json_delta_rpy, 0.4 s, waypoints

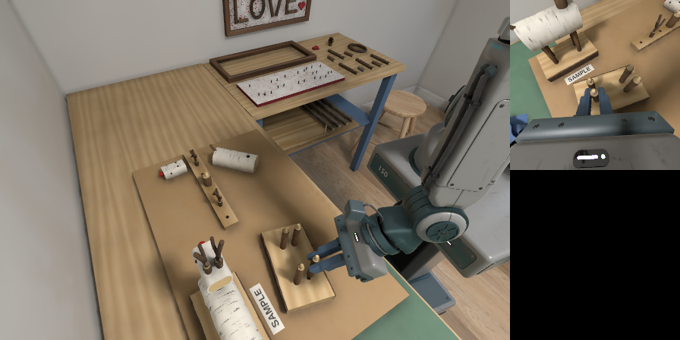R 466 105 117, 64 -21 -74, -31 -95 0, 13. Camera 656 283 619, -23 -65 -72, -94 33 1

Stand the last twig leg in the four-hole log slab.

{"arm": {"position": {"x": 1.0, "y": 0.0, "z": -8.0}, "rotation": {"roll": 0.6, "pitch": -0.3, "yaw": 0.0}, "grip": 0.00}}
